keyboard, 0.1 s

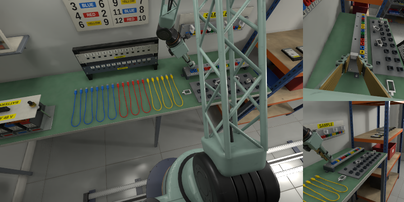R 272 647 734, 59 80 13, 21 0 -98, 31. Base. Camera 1579, 0 84 55, 100 0 0

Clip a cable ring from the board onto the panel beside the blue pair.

> d1 f5 x8
